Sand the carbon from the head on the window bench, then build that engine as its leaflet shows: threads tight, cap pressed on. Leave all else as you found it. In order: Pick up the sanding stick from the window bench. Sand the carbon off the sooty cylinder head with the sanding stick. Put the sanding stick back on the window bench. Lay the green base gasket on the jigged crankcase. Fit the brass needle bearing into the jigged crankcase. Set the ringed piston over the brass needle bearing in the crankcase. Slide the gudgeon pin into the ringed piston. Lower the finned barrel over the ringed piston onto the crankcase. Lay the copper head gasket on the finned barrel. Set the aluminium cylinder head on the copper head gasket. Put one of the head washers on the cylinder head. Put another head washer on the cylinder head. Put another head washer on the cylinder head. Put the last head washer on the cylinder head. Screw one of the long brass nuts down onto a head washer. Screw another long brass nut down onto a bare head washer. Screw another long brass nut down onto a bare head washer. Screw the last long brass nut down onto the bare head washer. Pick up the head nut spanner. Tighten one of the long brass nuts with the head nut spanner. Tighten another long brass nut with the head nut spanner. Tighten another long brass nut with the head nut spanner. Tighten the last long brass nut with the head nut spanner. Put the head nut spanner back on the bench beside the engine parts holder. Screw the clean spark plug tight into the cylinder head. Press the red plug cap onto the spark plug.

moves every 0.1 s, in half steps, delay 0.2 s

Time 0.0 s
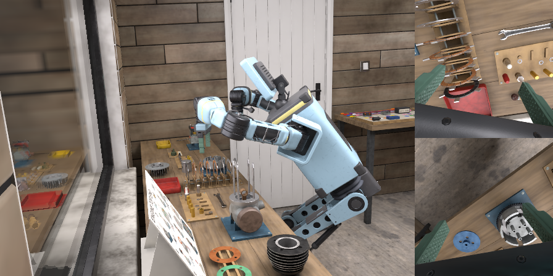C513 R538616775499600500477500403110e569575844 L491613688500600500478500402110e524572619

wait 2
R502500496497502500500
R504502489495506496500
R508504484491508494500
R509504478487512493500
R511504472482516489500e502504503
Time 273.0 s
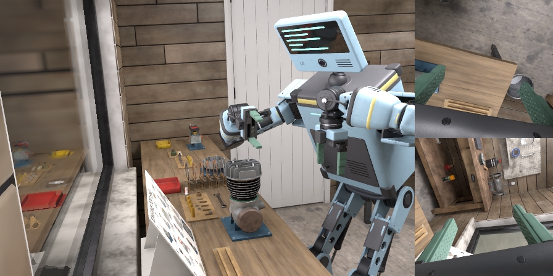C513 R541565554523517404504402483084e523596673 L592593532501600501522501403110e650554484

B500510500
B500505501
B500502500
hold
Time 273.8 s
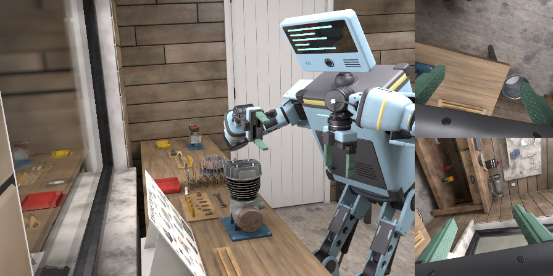C513 R544565548523517404504402483084e526596668 L596593527501600501522500403110e654554479

R423552551524488542460
R408564555529484548460
R404572556532480551500
R406576554533476550500
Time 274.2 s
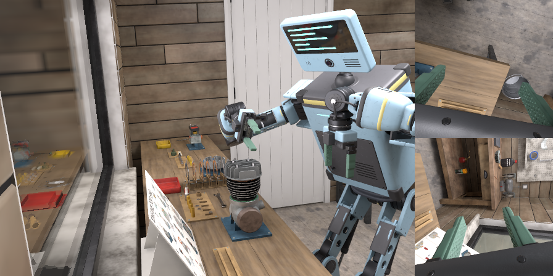C513 R534572555522533408525407473048e525591674 L596593527501600501522500403110e654554479

R408582555534472547500
R411586558534470547500
R417590563534466545500
R425592570536464543500
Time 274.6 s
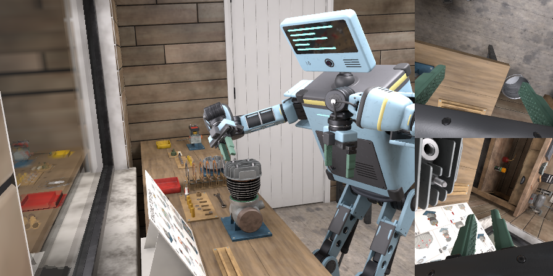C513 R513589567519561423562432461023e524586677 L596593527501600501522500403110e654554479

R437594573536462538500
R447598578537460535500e499492506
R462598582537456532500e501496514
R477598588537454529500e502504516
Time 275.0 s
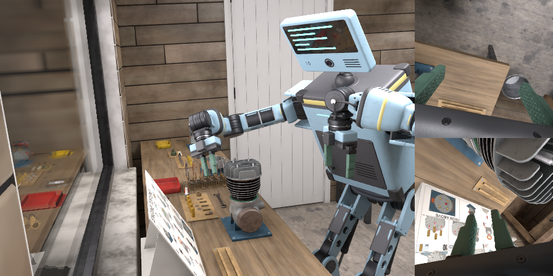C513 R496609582514584447588466468023e523584677 L596593527501600501522500403110e654554479

R495596592538454524500e507508525
R508590592539456521500
R519580584535460516500
R523568570530464510500
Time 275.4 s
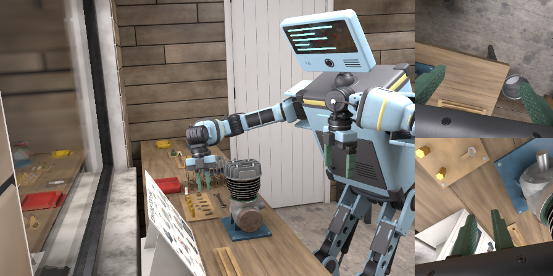C513 R490631601507597477600492495023e524584682 L596593527501600501522500403110e654554479

R516556541519478505500
R509548516508492504500
R502528503503498500500
hold
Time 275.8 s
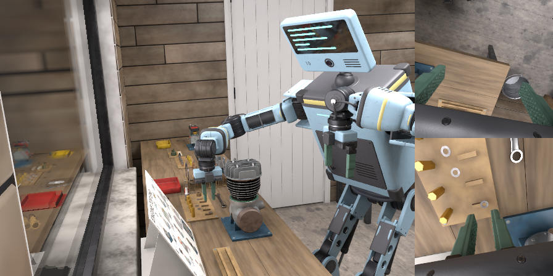C513 R494647616501600499598500519023e526587687 L596593527501600501522500403110e654554479

hold
hold
hold
hold
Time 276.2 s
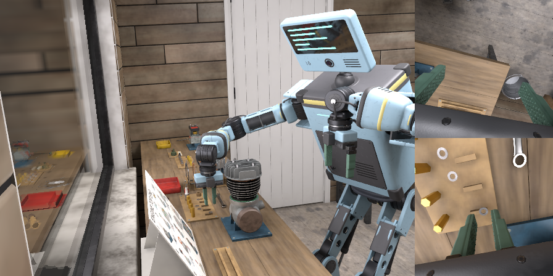C513 R494650617501600500598499520023e526589686 L596593527501600501522500403110e654554479

R501516494498502501500
R500534490498504501500
R501534492
R499526496
R499522498
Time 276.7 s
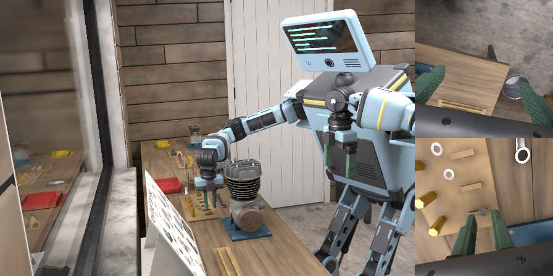C513 R494655615500600500598500519023e526590685 L596593527501600501522500403110e654554479

R500518500
R500512500
hold
hold
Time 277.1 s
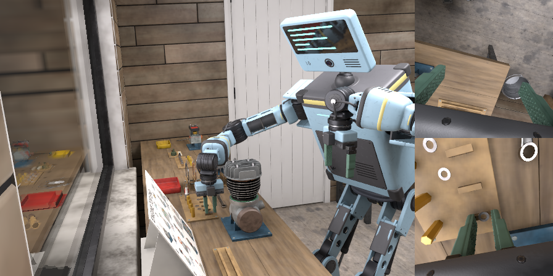C513 R494659615500600500598500519023e527593684 L596593527501600501522500403110e654554479

hold
hold
R500502500500500500477
hold
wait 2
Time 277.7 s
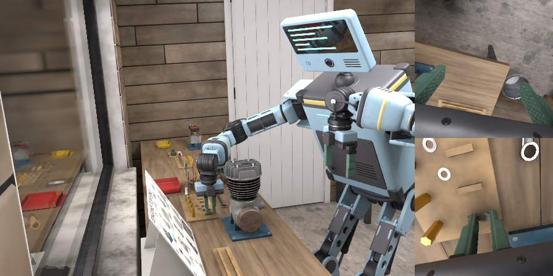C513 R494659615500600500598500519015e527593684 L596593527501600501522500403110e654554479

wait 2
R502472499
R503440498
R509414488
R515402481
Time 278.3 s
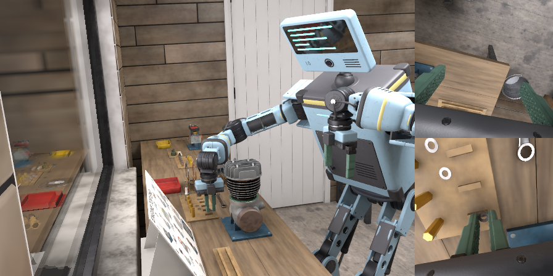C513 R494655615500600500598500518015e527592684 L596593527501600501522500403110e654554479

R517390479
R515386481502502499500e486454488
R517384479
R519384478
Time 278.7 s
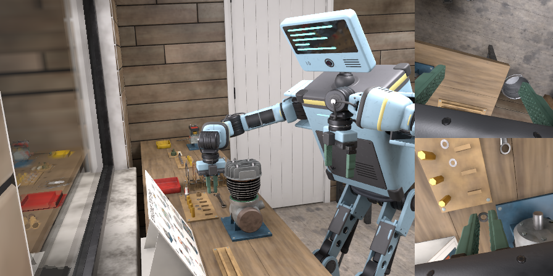C513 R498633611500600500598501518015e525585684 L596593527501600501522500403110e654554479

R523388475e486440475
R529390468e486418475
R538398458e490412467
R551416448e495420461
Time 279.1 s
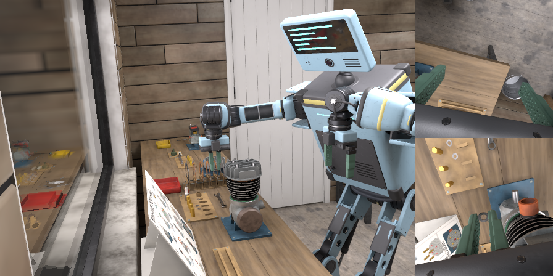C513 R503608606500600500598500518015e521574680 L596593527501600501522500403110e654553479

R556446442e499438456
R553480444e500468454
R538508461e500498470
R520524480
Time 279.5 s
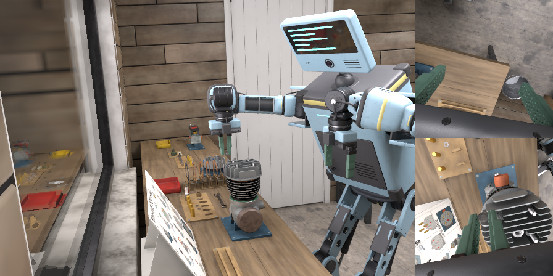C513 R514592595500600501598500518015e520556671 L596593526501600501522500403110e654554479

R507522492
hold
hold
hold
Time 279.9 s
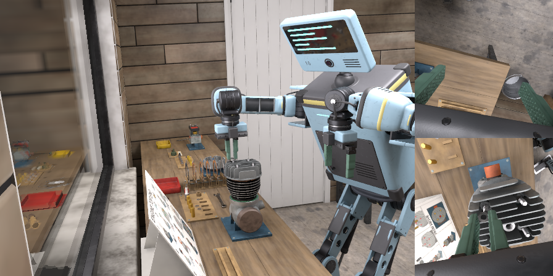C513 R518596591500600501598500518015e520557666 L596593527501600501522500403110e654554479

R502504503
R505508506498498501500
R504508505
R502508503
R501508502
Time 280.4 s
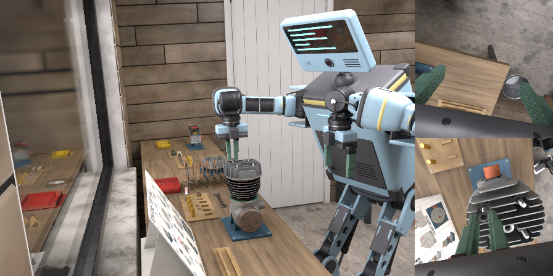C513 R519597591500600500598500519015e520557667 L596593526501600501522500403110e654554479

R500508500500500500510
R500504500500500500508
hold
hold
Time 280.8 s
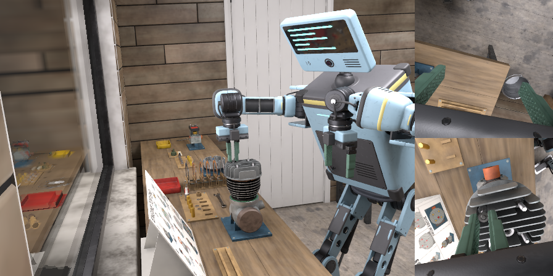C513 R519598592499600500598501519015e520558667 L596593527501600501522500403110e654554479

hold
hold
R499480498
R499464498
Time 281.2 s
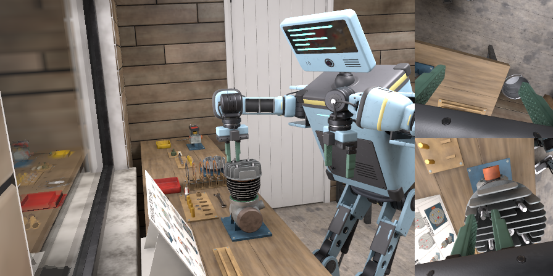C513 R519598592499600500598501519023e520558668 L596593527501600501522500403110e654554479

R500474500
hold
R500500500
hold
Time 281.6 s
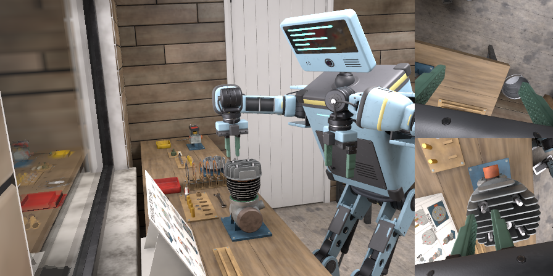C513 R519593592499600500598501519023e520556667 L596593527501600501522500403110e654554479

hold
B505503495
B512507490
B514508489
hold
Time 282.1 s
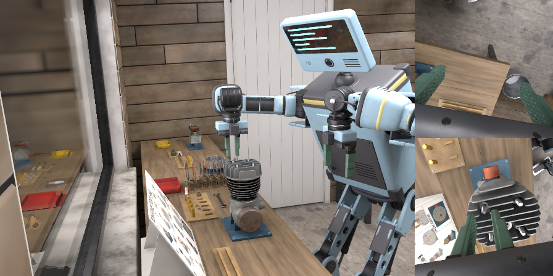C513 R518593592499600499598501518023e520556667 L595593526501600500521500402110e653554478

hold
hold
hold
hold
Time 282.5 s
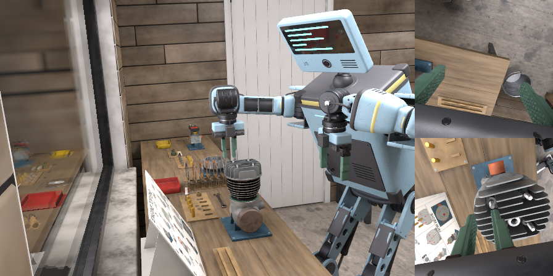C513 R516593590499600500599501516023e519556665 L591593523501600501520501402110e648554474

hold
hold
hold
hold
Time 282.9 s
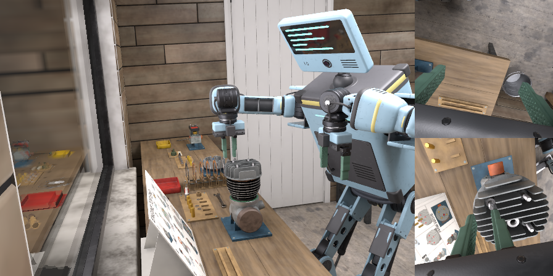C513 R516594590499600500599501516023e519556666 L591593523501600501520501402110e648554474

hold
R480496523
R460494550
R447512568
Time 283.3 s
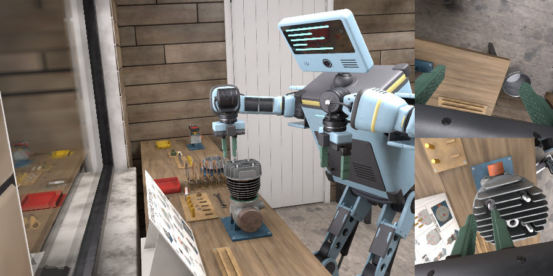C513 R515593591499600500599501517023e519556666 L591593523501600501520501402110e648554474

R439538574
R440560573500498500500
R445574570e512526559
R450582563
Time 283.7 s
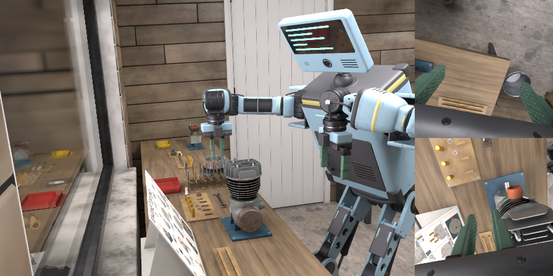C513 R503598606500600499599500517023e520559678 L591593524501600501520500402110e648554474

R454588558
R457596553
R460598550
R466598544501498502500
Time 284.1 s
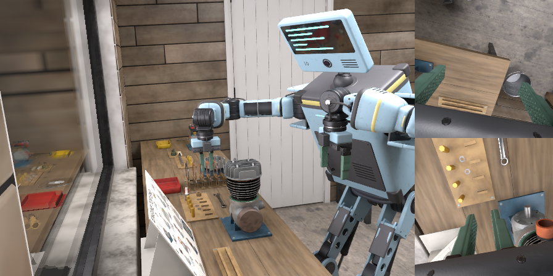C513 R492617619500600499598500517023e523566689 L591593524501600501520501402110e648554474

R470598540e507530510
R476590531e505526504
R483578523e503522500
R491562514
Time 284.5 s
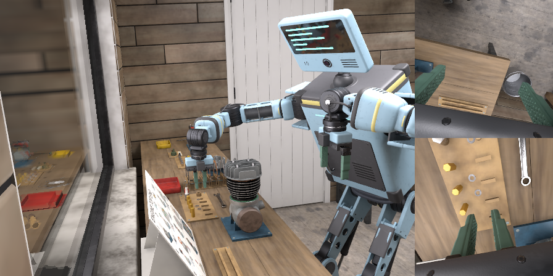C513 R485639629500600500598500518023e525574694 L591593524501600501520500402110e648554474

R496544505500500500500
R500524500
hold
hold
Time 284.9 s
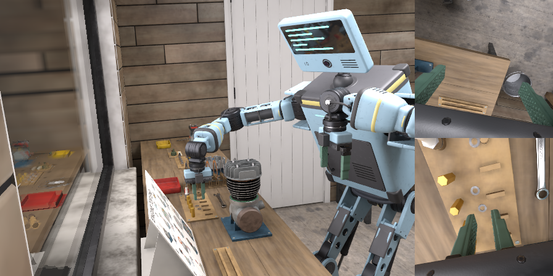C513 R483651631500600500598500518023e525579693 L591593524501600501520500402110e648554474

hold
R498520497
R496538495
R498538494
R498528497
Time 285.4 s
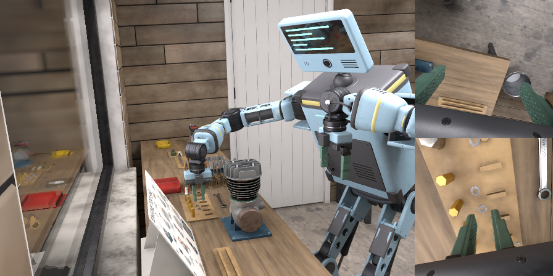C513 R482653631500600500598500518023e525580692 L591593524501600501520500402110e648554474

R500524500
R500520500
hold
hold
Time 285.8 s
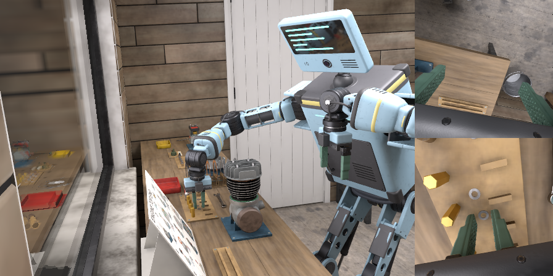C513 R482660630500600500598500518023e525583690 L591593524501600501520500402110e648554474

R500502500
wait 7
R500502500500500500477
hold
hold
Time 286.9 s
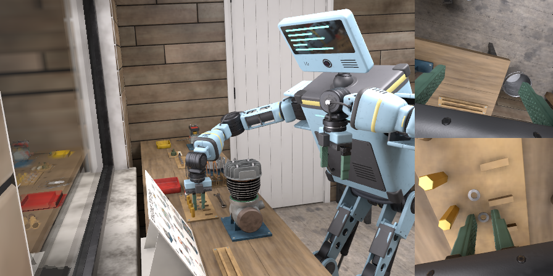C513 R482661630500600500598500518023e525584690 L591593524501600501520500402110e648554474

hold
hold
hold
R502472496
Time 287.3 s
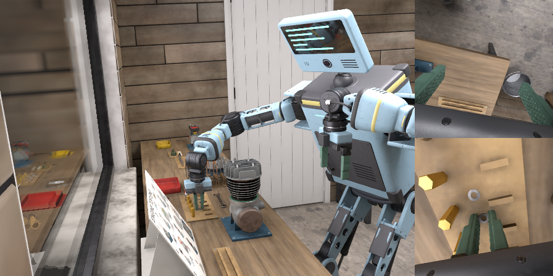C513 R482661630500600500598501518014e525584690 L591593524501600501520500402110e648554474

R504442489
R513422470
R522416450
R526410438
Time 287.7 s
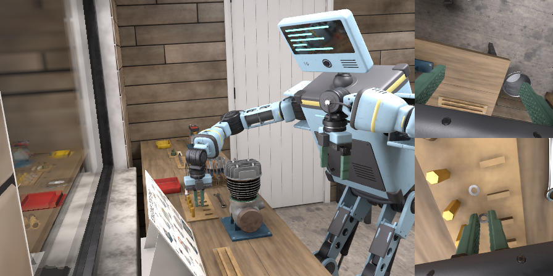C513 R482655629499600500598501518014e525581691 L591593524501600501520500402110e648554474

R523406435e483464465
R523404435500500497500e483460458
R523402435
R523402435
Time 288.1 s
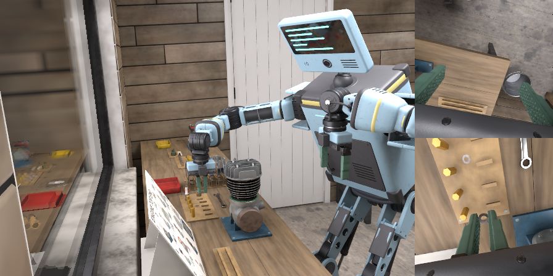C513 R488636617499600500598501518014e522575686 L591593524501600501520500402110e648554474

R524406436
R526406435
R531406431e495454441
R536412432e498452438
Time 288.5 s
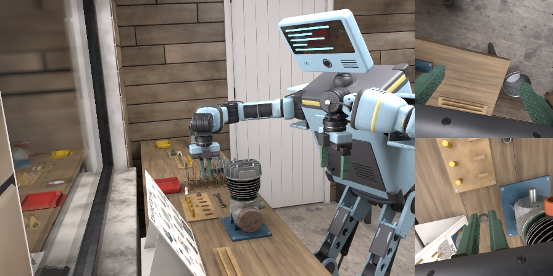C513 R493614603500600500598500518014e519567675 L591593524501600501520500402110e648554474

R542414430
R558430431
R570450434e509456446
R575488453e507466467
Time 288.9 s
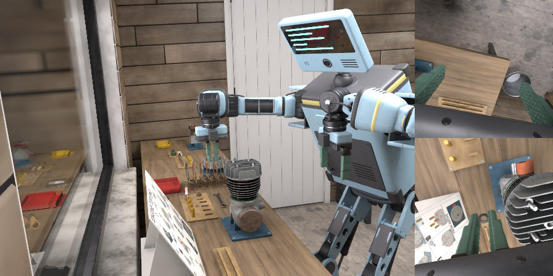C513 R501594588500600500598500518014e519557661 L591593524501600501520500402110e648554474

R569518472
R547538486
R522540493
R506524498
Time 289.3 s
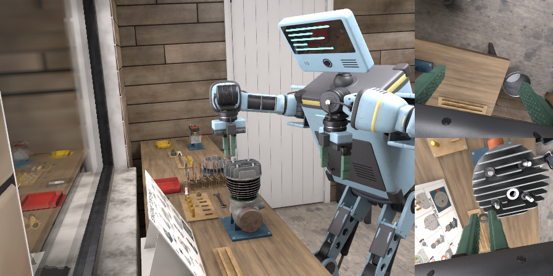C513 R517590577500600501598500518014e520552652 L591593524501600501520500402110e648554474

R501508502
hold
R500500500
hold
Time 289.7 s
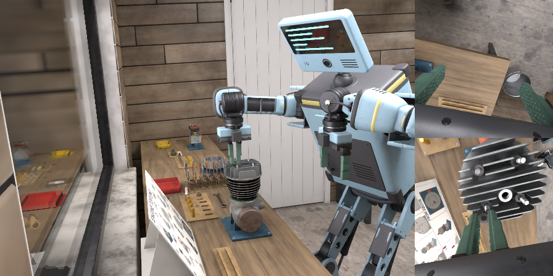C513 R520595576500600500598500518014e520555652 L591593524501600501520500402110e648554474

R502504503
R506508508
R506508508498502501500
R505508506
R502508503500500500500
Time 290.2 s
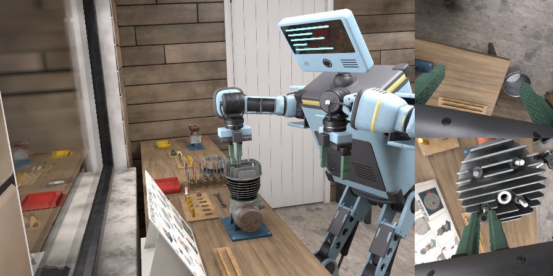C513 R521596577500600500598500518014e520555653 L591593524501600501520500402110e648554474

R501508502500500500510
R500506500500500500509
hold
hold
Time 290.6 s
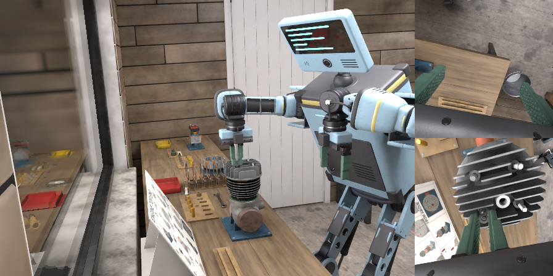C513 R521598578500600500598500517018e519556654 L591593524501600501520500402110e648554474

hold
hold
R498480501500498500500
R494458509500494500500
R482448529500482500500
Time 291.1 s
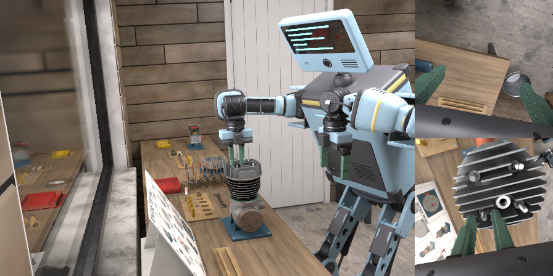C513 R521598578500600500598500518023e519556654 L591593524501600501520500402110e648554474

R466458551500470500500e499480548
R450488573500462500500
R442522589500456500500
R441552590502454499500
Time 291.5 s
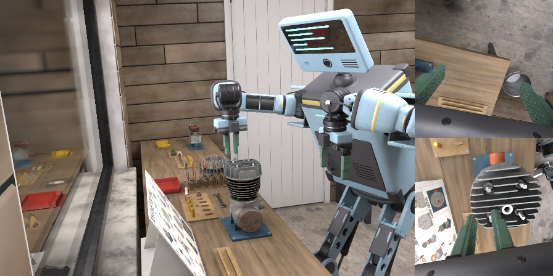C513 R516588586499600499594501534023e519552659 L591593524501600501520501402110e648554474

R446568581500456500500
R451580575500456500500e509536568
R455586572501454502500e513532563
R455588570501454502500e514534555
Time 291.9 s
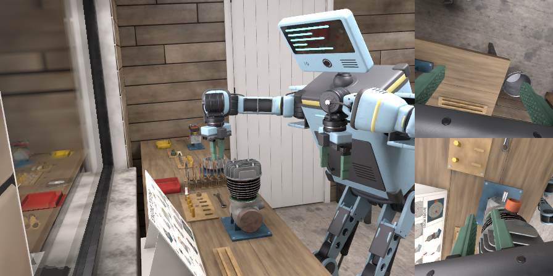C513 R503601605500600499577500563023e520559677 L591593524501600501520501402110e648554474

R457590568500456500500e516534551
R458592567500456500500e516532543
R458592567500454500500e515530536
R457590566500456500500e515526533
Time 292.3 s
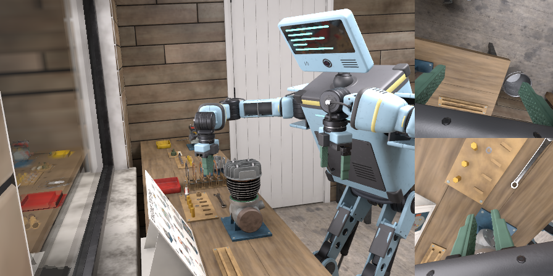C513 R493620620500600500552500586023e523566690 L591593524501600501520501402110e648554474

R459586564500458500500
R462578559500460500500
R469566551498468501500
R483554531500480503500
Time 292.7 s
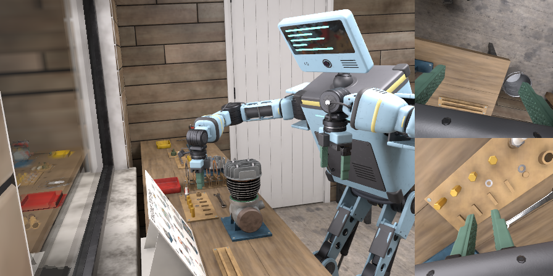C513 R484640634501600500521500598023e526573697 L591593524501600501520500402110e648554474

R494544512501492502500
R498526501
hold
hold
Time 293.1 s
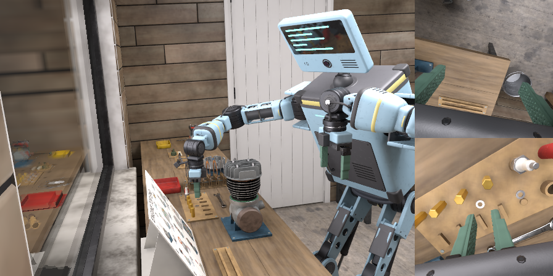C513 R481651640500600500509500600023e527577698 L591593524501600501520500402110e648554474

hold
hold
R496520495
R494538492500498500500
R495538494
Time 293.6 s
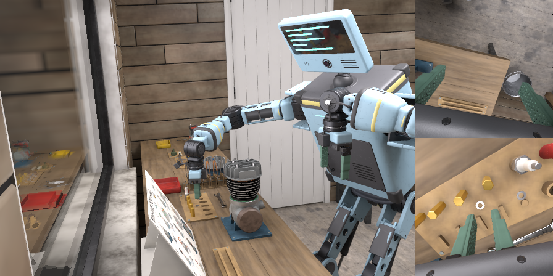C513 R480652640500600500509500600023e527577698 L591593524501600501520500402110e648554474

R496528498
R499524498
R500520500
R500512500
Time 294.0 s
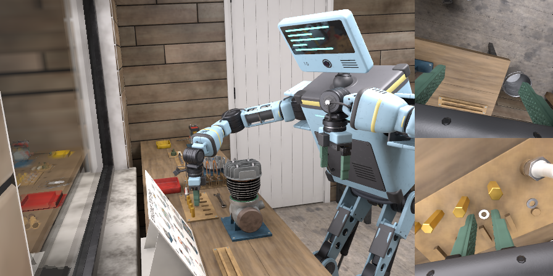C513 R479660638500600500508500600023e527581695 L591593524501600501520500402110e648554474

hold
hold
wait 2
R500502500500500500477
hold
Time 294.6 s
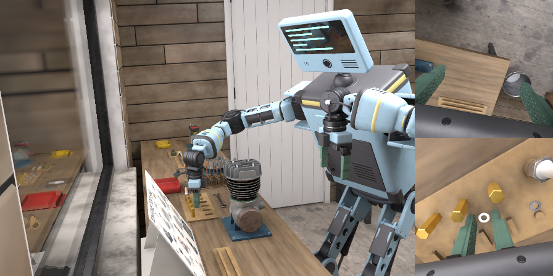C513 R479661638500600500508500600023e527582694 L591593524501600501520500402110e648554474

hold
hold
hold
hold
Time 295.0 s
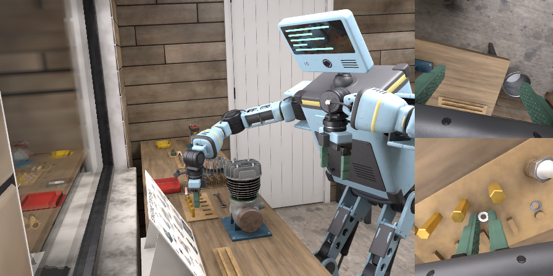C513 R479661638500600500508500600014e527582694 L591593524501600501520500402110e648554474

R503468498
R508434491
R519408475
R534398462
